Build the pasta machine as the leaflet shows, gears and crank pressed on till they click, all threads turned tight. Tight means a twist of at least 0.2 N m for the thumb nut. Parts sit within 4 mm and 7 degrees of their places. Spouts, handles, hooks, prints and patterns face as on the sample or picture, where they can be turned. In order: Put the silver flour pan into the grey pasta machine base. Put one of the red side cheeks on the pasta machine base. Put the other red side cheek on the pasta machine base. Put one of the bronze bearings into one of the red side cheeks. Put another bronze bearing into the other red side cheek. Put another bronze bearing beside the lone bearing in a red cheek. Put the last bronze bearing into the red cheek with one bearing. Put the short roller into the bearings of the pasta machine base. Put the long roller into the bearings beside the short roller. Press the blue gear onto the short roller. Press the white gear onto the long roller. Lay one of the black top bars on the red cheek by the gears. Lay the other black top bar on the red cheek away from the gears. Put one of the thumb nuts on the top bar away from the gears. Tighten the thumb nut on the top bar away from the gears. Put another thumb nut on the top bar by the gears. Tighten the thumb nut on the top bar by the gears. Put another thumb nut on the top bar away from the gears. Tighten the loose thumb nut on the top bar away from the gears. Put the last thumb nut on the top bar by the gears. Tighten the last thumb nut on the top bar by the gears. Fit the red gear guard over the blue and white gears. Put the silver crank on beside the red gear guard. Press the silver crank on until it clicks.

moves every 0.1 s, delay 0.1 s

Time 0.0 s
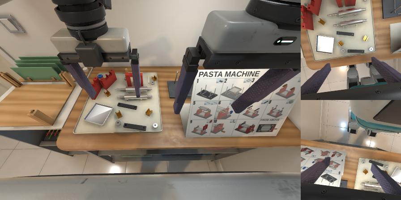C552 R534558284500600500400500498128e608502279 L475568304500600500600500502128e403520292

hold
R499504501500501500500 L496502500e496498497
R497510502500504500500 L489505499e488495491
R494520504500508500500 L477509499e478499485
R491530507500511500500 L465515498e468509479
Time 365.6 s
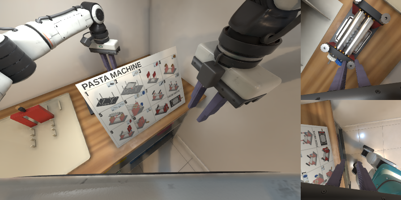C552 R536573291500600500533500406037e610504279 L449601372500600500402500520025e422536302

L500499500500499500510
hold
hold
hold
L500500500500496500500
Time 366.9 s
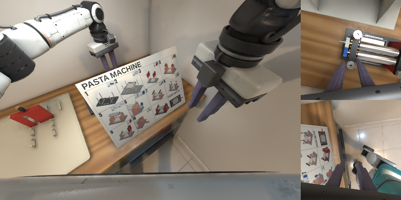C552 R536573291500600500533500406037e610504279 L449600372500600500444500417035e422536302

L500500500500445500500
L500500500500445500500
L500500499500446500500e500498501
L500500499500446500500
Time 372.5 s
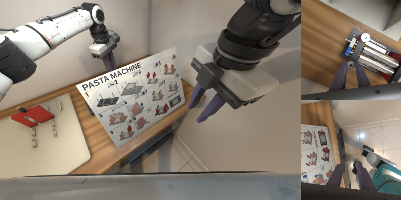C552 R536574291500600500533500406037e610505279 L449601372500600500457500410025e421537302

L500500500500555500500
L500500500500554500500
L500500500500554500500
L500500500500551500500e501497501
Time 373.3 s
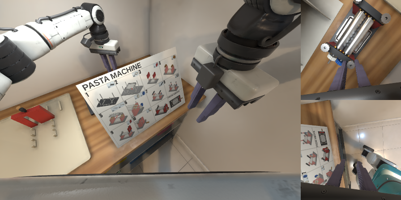C552 R536574291500600500533500406037e610505279 L449601372500600500402500519025e421537302

hold
hold
hold
hold
L500500500500500500510
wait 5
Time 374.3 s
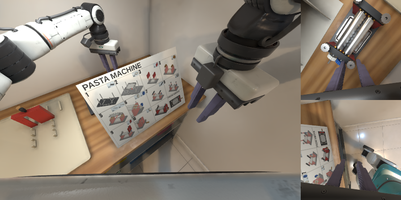C552 R536574291500600500533500406037e610505279 L449601372500600500402500518035e421537302

L500500500500488500500
L500500500500466500500
L500501500500451500500
L500500500500447500500
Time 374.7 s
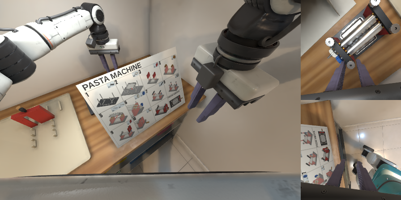C552 R536574291500600500533500406037e610505279 L449601372500600500401500485035e421537302

L500500500500446500500e501497500
L500500500500445501500
L500499500500445500500
L500499500500446500500
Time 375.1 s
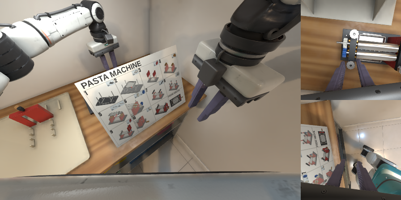C552 R536572291500600500533500406037e610504279 L449599372499600500444500417035e422535302

L499501500500446500500
L501500500500446500500e501499501
L500500500500446500500
L500501500500446500500
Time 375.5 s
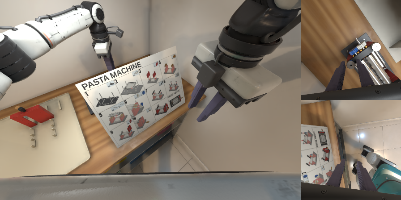C552 R536574291500600500533500406037e610505279 L449601372500600500523500403035e422537302

L500501499500446500500e500498500
L500499500500446500500
L500499500500445500500
L500500500500445500500
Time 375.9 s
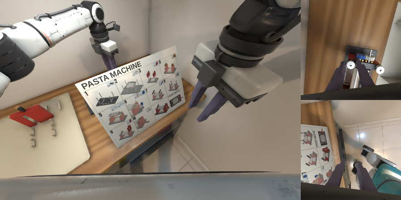C552 R536573291500600500533500406037e610504279 L449600372500600500587500451035e422535302

L500501500500446500500
L500500500500446500500e501497501
L500500500500446500500
L500499500501446500500
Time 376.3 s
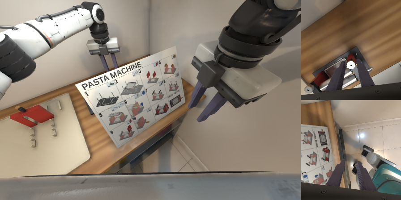C552 R536573291500600500533500406037e610505279 L449601372500600500595501531035e422536302

L500500500500446500500
L500500500500446500500e501498500
L500501500500446500500
L500500500500445500500
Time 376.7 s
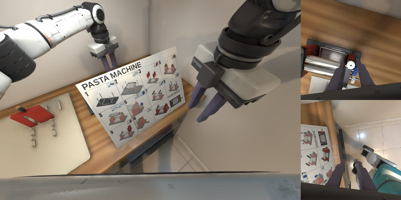C552 R536573291500600500533500406037e610504279 L449601372499600500542501591035e422535302

L500500500500445500500
L500500500501446500500e498497500
L500500500501446500500
L499499500500446500500
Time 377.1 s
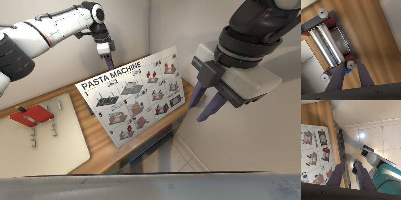C552 R536573291500600500533500406037e610504279 L449600372499600500462500592035e422535302

L500500500500458500500
L501500500500480500500
hold
L500500500
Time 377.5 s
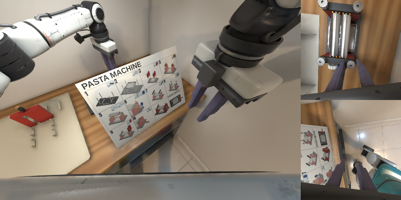C552 R536573291500600500533500406037e610504279 L449600372500600500423500564035e422535302

hold
L500500500500500500465
hold
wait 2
L500500500
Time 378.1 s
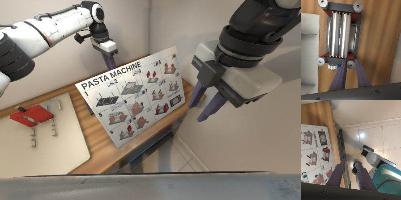C552 R536573291500600500533500406037e610504279 L449600372500600500423500564025e422535302

hold
L500500500500512500500
L500500500500533500500
L500500500500547500500e500497500
L500500500500551500500
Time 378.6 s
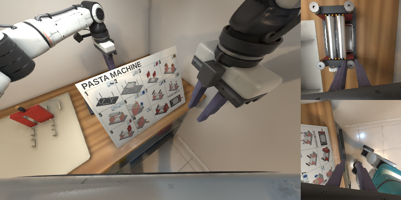C552 R536573291500600500533500406037e610504279 L449600372500600500440500580025e422535302

L500500500500552500500
L500500500500552500500
L500500500499552500500
L500500500499552500500e502500500
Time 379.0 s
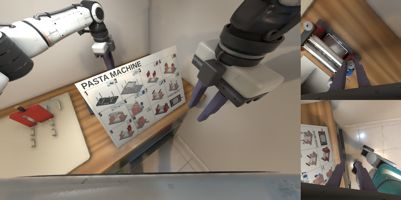C552 R536572291500600500533500406037e610504279 L449600372500600500504500600025e422535302

L500500500500552500500
L500500500500552500500
L500500500500552500500e500497500
L500500500500553500500
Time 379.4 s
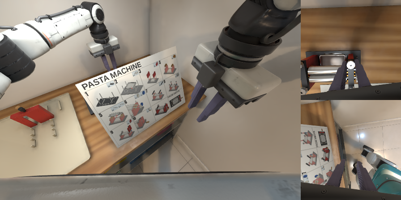C552 R536573291500600500533500406037e610504279 L449601372500600500580500560025e421536302

L500500500499553500500
L500500500499552500500
L500500500500552500500
L500500500500552500500
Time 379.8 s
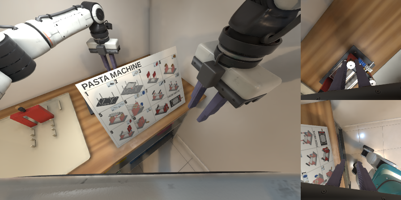C552 R536573291500600500533500406037e610504279 L449601372500600499599500485025e422536302

L500500500500552500500e499498499
L500500500500552500500
L500500500500552500500
L500500500500552500500
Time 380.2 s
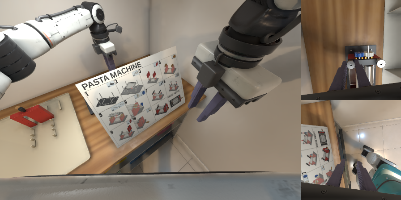C552 R536573291500600500533500406037e610504279 L449601372500600500559500419025e422536302

L500500500500552500500
L500500500500552500500e500497500
L500500500500552500500
L500500500499552500500
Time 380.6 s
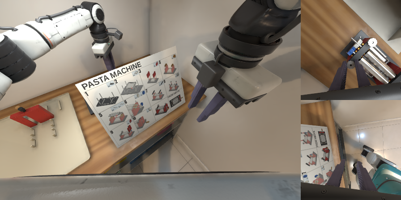C552 R536573291500600500533500406037e610505279 L449601372500600500493500400025e422536302

L500500500499553500500
L500500500500553500500
L500500500500552500500e499499500
L500499500500552500500
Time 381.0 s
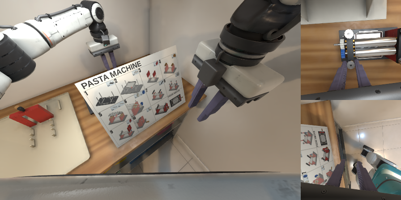C552 R536572291500600500533500406037e610504279 L449600372500600500424500435025e422536302

L500500500500542500500
L500500499500521500500
hold
hold
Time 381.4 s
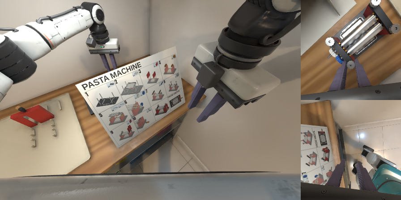C552 R536573291500600500533500406037e610504279 L449601372500600500400500495025e421537302

L500500500499512500500
L500500500499522500500
L500500500500517500500
hold
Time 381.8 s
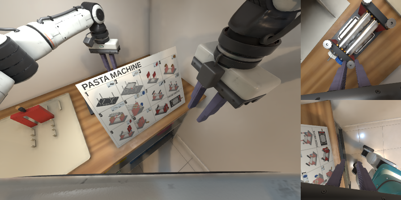C552 R536573291500600500533500406037e610504279 L449601372500600499401500510025e422537302

hold
L500500500500502500512
hold
hold
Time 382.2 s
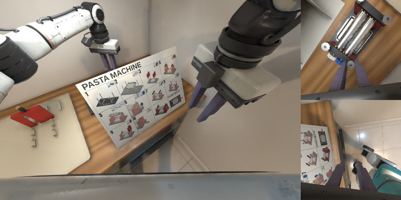C552 R536573291500600500533500406037e610504279 L449601372500600500401500516025e422537302

hold
hold
hold
L500492500
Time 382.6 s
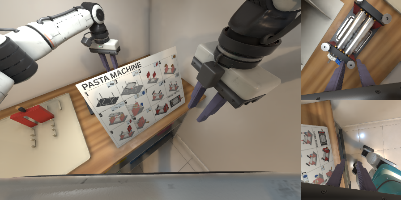C552 R536573291500600500533500406037e610504279 L449601372500600500401500517037e422537302

L498483498500499500494e498487499
L490479492500494500500e485486495
L479479485500489500500
L471486480500485500500
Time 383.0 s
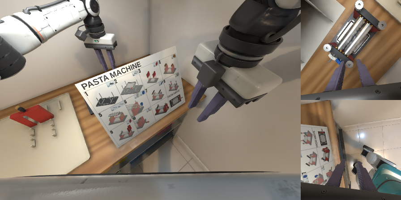C552 R535573291500600500533500406037e609504279 L446594369500600500401500511037e419533301

L467495476500483500500
L467499475499482500500
L466499474499482500500
L466499474499482500500
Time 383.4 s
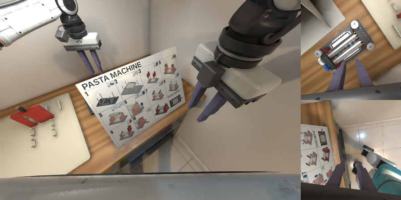C552 R536573291500600500533500406037e610504279 L434591360499600500401499488031e402532293

L466500474499482499500e467499473
L466500475499482499500
L466499475500482500500
L467499475500482500500
